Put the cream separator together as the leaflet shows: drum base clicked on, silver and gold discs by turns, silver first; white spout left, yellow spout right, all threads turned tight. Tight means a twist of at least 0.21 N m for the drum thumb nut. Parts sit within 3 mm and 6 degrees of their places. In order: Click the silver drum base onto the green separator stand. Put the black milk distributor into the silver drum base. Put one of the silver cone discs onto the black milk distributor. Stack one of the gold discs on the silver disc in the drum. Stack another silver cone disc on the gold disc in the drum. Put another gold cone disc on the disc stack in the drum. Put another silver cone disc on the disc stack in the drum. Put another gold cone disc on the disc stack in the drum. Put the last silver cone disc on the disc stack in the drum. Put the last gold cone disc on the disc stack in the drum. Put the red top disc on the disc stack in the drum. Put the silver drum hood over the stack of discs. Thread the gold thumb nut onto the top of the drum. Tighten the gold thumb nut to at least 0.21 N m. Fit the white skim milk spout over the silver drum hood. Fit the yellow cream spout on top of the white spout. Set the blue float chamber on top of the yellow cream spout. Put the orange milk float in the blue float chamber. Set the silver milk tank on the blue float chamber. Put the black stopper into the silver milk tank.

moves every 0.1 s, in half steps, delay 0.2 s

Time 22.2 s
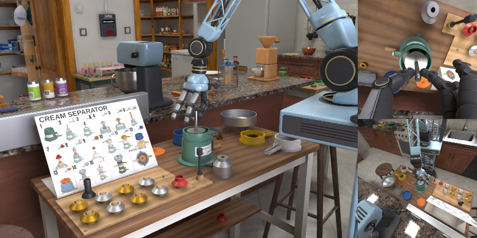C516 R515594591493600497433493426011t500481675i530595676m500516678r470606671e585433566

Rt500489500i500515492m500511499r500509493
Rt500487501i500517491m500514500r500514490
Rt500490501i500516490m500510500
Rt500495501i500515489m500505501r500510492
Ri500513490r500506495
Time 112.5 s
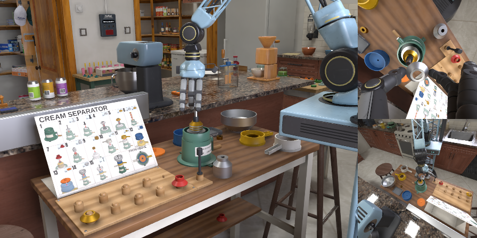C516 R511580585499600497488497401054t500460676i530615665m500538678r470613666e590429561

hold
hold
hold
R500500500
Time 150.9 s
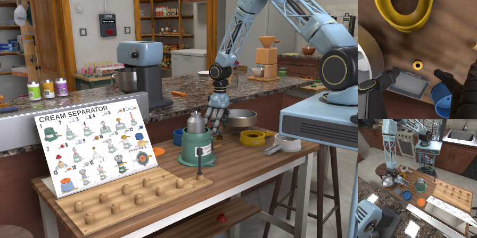C516 R548628654500600500446500416086t500444676i530625657m500553678r470625657e589461606

R497540499498512501500t500510500m500490500
R497542499500510500500t500512500m500488500
R497538499500506500500t500512500m500488500
R499530498t500507500m500499500
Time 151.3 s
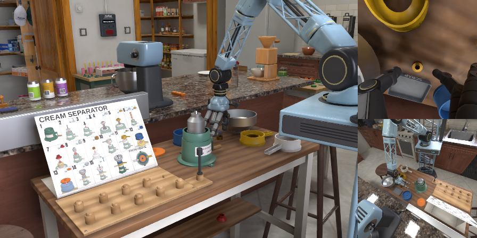C516 R548633654500600500441500419075t500449676i530625657m500548678r470625657e587464608

R503516501t500504499i500499501m500493499r500498502
R502506499t500501500i500500499m500498500r500500501
Rt500504500m500495500
Rt500505499i500500499m500495499r500499501
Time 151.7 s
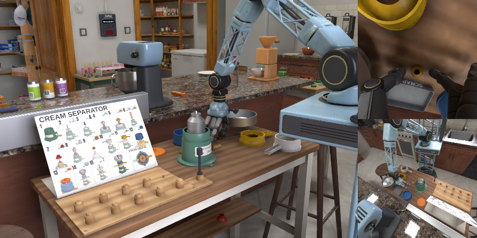C516 R547639654500600500439500421058t500459676i530625657m500540678r470625657e584469610

Rt500511498i500499501m500486497r500496504
Rt500516496i500496503m500478494r500493506
R499498498t500516497i500494505m500480495r500491507
R499480498t500514497i500493505m500485496r500491507
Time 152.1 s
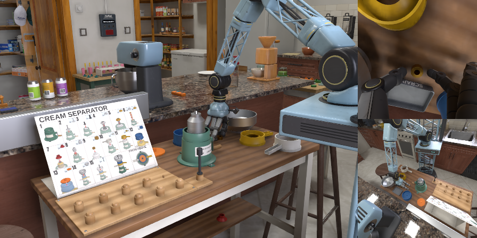C516 R547639654500600500439500421050t500461675i530620661m500535677r470623659e584469610

R499456496500498500500t500512498i500495503m500487497r500492506
R490432478500486500500i500496502m500486496r500492505e512448464
R479418461500474500500t500511498i500494504m500484495r500494504e513438453
R473412450500468500500t500512497i500492505m500483494r500496503e517434447
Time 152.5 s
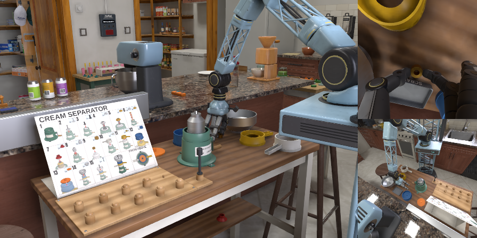C516 R547637654500600500439500421026t500472674i530612668m500522675r470614666e585466608

R472410446500466500500r500495503
R472410446500464500500i500496502m500482494r500497502
R471410444500464500500i500498501r500500499
R471412443497464499500i500498501r500499500
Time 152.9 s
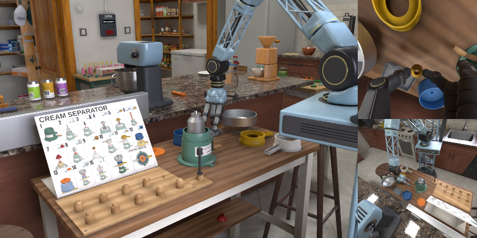C516 R543617644500600501458500409025t500473675i530603673m500522676r470606671e589452597

R469416439497462499500
R464422434499458498500i500498501r500495503
R460430425500452500500
R457442418498446501500
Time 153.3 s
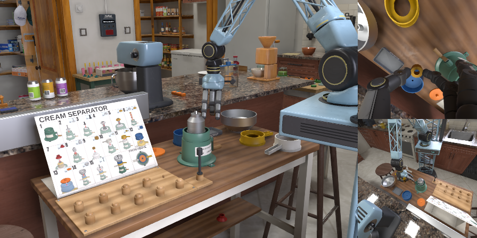C516 R536599632500600501484500401025t500473675i530601674m500522676r470604672e595440586

R456454414497444499500
R453466411499442498500
R450474408500440500500
R454480408498442501500
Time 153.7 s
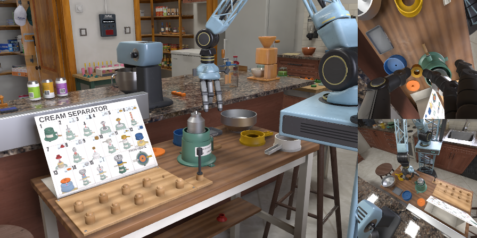C516 R528586615500600500522500402025t500473675i530600675m500522676r470600675e598433576

R457482418498446501500e489494481
R467496439498460501500
R480508463500476500500
R492510484
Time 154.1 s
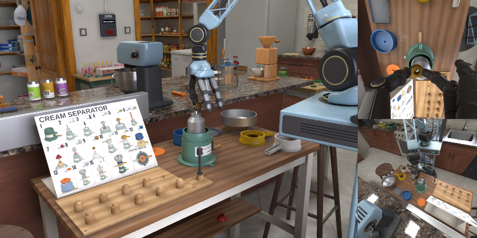C516 R518581596500600501561501420025t500473675i530600675m500522676r470599675e597431571

R499502496498498501500
hold
R501500502
hold
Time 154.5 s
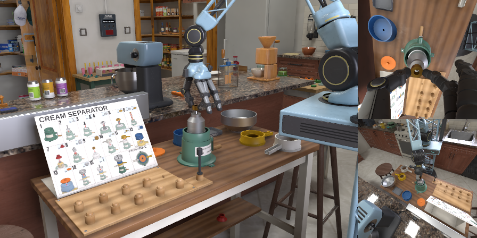C516 R515582591500600500569500428025t500473675i530600675m500522676r470599675e595431571

hold
hold
R500500500499500496500
R499502498497500492500
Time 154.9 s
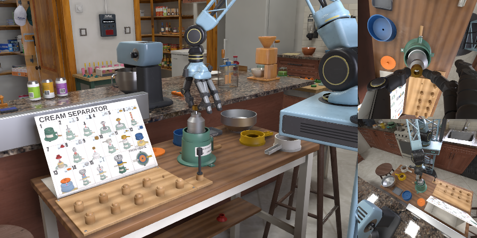C516 R515583591500600500569500427025t500473675i530600675m500522676r470599675e595431571

R499506498497500492500
R499508498
R499512498499500498500
R499514498499508498500
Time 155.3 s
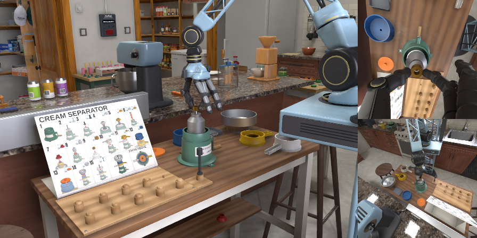C516 R515583591504600498569496428025t500473675i530600675m500522676r470599675e593433572

R500510500500544500500
R500502500500584500500
R500500500500602500500
R500502500500604500500
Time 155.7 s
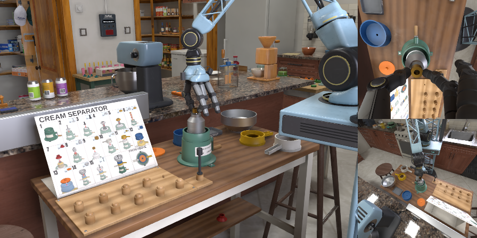C516 R515585591504600497552496415025t500473675i530600675m500522676r470599675e591433573

R500500500500604500500
R501500502500604500500
R501502502498604501500
R502500499498602501500
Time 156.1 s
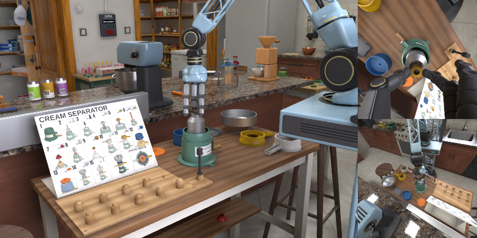C516 R515586591501600496487496401025t500473675i530599675m500521676r470599675e588432566

R502500499498602501500
R502502499500600500500
R502502499500598500500
R502500499500596500500
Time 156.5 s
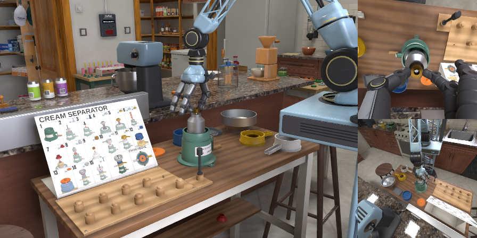C516 R515586592497600496417496445025t500473675i530599675m500522676r470599675e585430560

R502502499498594501500
R501502497498594501500
R501502497500594500500e476498458
R501502497500594500500
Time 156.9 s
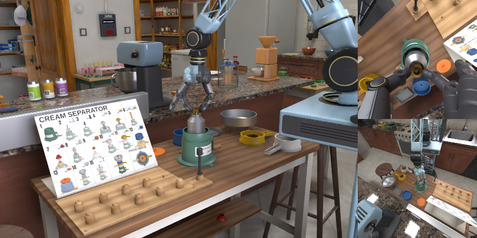C516 R515586592495600498401495512025t500473675i530599675m500522676r470599675e582429553

R501502497500594500500
R501502497500594500500i500498500m500481493
R501502496500594500500
R499502496500594500500
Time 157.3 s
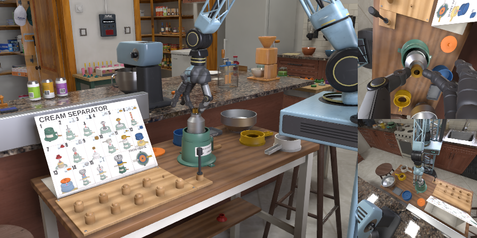C516 R515586592495600502432496573025t500473675i530599675m500522676r470599675e578428545

R499502498500594500500t500511497i500497501
R499502496500592500500
R499502496500594500500
R499502496500596500500
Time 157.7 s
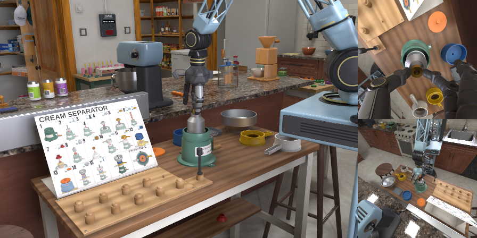C516 R516586592497600504495496600025t500473675i530596675m500522676r470599675e573429537

R499502496499596498500
R499502498499596498500
R497504499500598500500e460524455
R497502499500600500500
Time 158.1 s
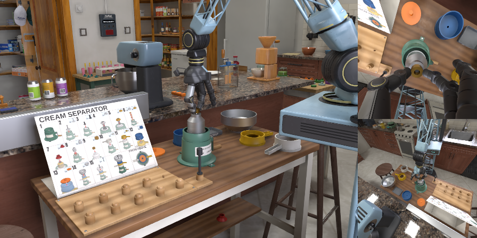C516 R516586591501600504561496579025t500473675i530595676m500522676r470599675e567432528

R497502499500600500500
R497504499500588500500
R499502498500552500500
hold
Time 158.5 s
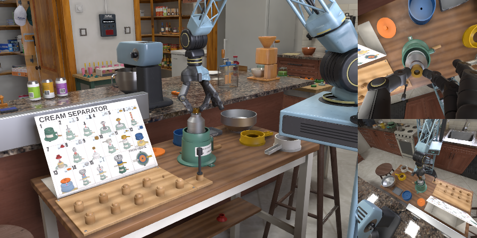C516 R516586591503600503596496526025t500473675i530595676m500522676r470599675e560436519

hold
Rt500510497m500482493
Rt500505499m500492497
Rt500499500m500500501
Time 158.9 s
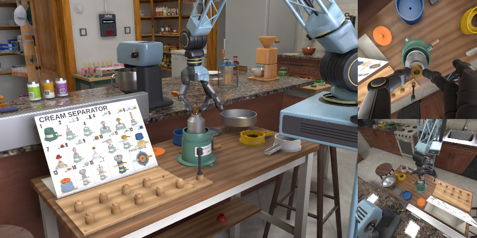C516 R516586591504600503600496503025t500473675i530595676m500522676r470599675e558438517

Rm500501500
R500504500t500499500
Rt500499500m500500499
Rt500498500m500501500
Rt500494500i500505498m500505500r500505497
Ri500517491m500508501r500514491
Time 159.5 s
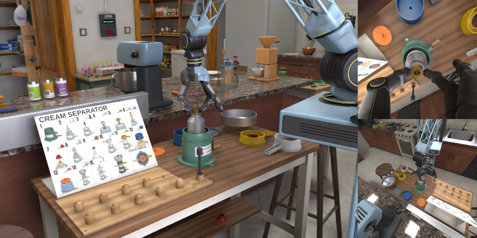C516 R515586591504600502600496504030t500471675i530595676m500524677r470599675e557438517

Ri500520489r500515491
Ri500519488m500504501r500515490
Ri500514489r500513490
Ri500510492r500508493
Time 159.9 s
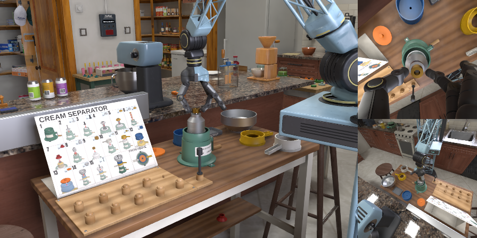C516 R515586591504600502600496504041t500466675i530608669m500531677r470610668e557438517

R500500500500470500500r500505495
R500500500500430500500r500505496
R503498501500406500500i500501499r500503497
R503498501500400500500
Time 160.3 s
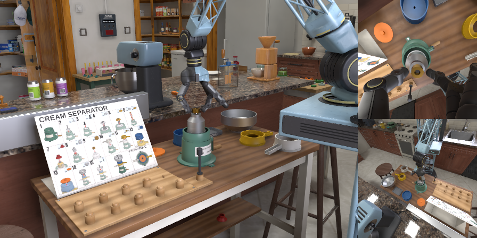C516 R515586591504600503598496519043t500466675i530624658m500532678r470619662e558438518

R501500502502400499500r500505496
R501500502502402499500r500503497
R501498502500402500500
R501498502500404500500r500505496
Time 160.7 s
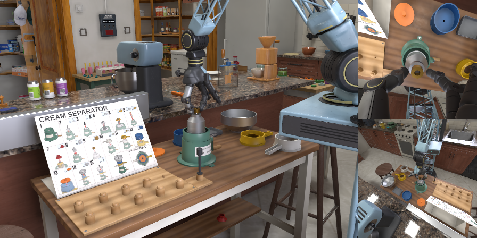C516 R516586591501600505560495580043t500466675i530624657m500532678r470620661e565433526

R501500502500406500500r500503497
R500500500500406500500
R500500500498406501500r500505496
R501498502498408501500r500505496
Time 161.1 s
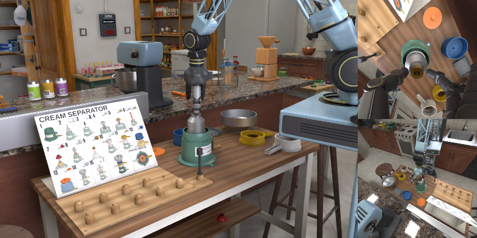C516 R515586592498600505493495600043t500466675i530625657m500532678r470620661e571430534

R501500502500408500500
R500500500500406500500r500504496
R498500501500406500500r500502498
R499500503500408500500
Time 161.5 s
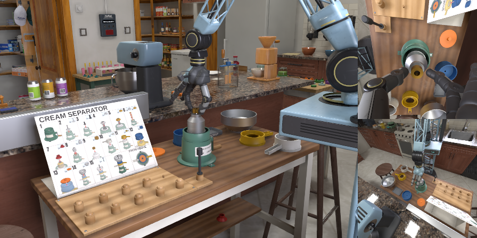C516 R515586591496600502431496572043t500466675i530625657m500532678r470623658e577429543

R500500500500408500500e516502532
R500500500498406501500
R500500500498406501500
R501500502500406500500
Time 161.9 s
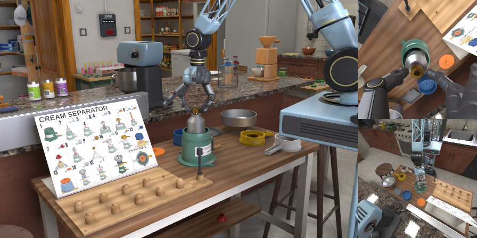C516 R515586591496600499401496511043t500466675i530625657m500532678r470625657e581429550

R498500501500404500500
R497500499500402500500
R499502498500400500500
R502500499500398500500
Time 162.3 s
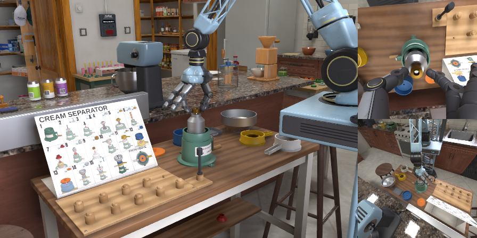C516 R515586591498600496418496443043t500466675i530625657m500532678r470625657e584430558

R500500500500398500500
R500500500500398500500
R499500498500396500500e510508526
R501502497500394500500
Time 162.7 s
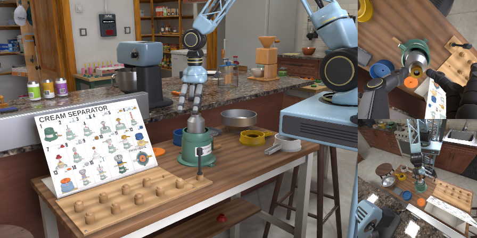C516 R515586591501600495479496402043t500466675i530625657m500532678r470625657e587432566

R501502497500392500500
R503500501500400500500
R502500499500438500500
R499500498500478500500
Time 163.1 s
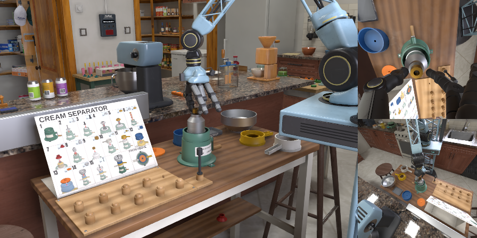C516 R515587591504600497555495416043t500466675i530625657m500532678r470625657e590434572

R499500498
hold
hold
hold
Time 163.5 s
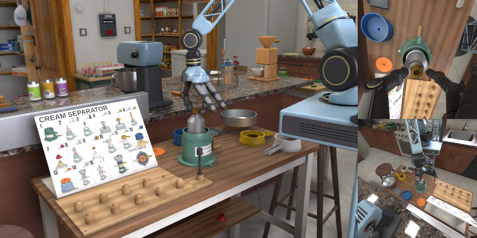C516 R515587591505600498569495428043t500466675i530625657m500532678r470625657e591435575

Rt500502500m500497500
Rt500506500m500493500
Rt500509500m500490500
Rt500501500m500498500
Rt500505499i500496503m500492498r500496503
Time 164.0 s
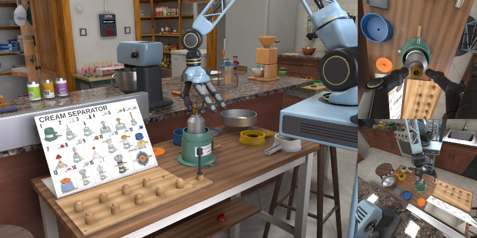C516 R515587591505600498569495427039t500467675i530625657m500530678r470625657e591435575

Rt500509497i500493506m500486495r500493506
Rt500513496i500493506m500481493r500493506
Ri500492506r500492506
R500500500500524500500t500514496i500492506m500482493r500492506
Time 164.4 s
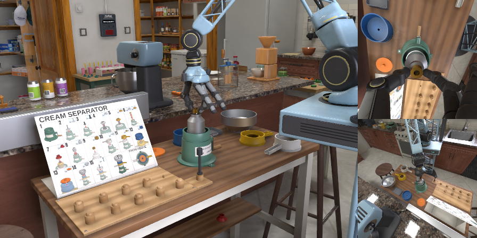C516 R515587591505600498569495427027t500471675i530621660m500522677r470621660e591435575

R500500500500566500500i500492506r500492506
R500500500500596500500i500492505r500492505
R500500500500606500500i500492505r500492505
R500500500500608500500i500492505r500492505
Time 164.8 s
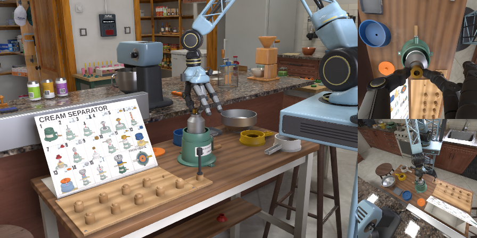C516 R515587591504600498559495419025t500473675i530613666m500521677r470613666e590434573

R501500502500606500500i500492505r500492505
R500500500500604500500
R500500500498602501500
R502500499498602501500
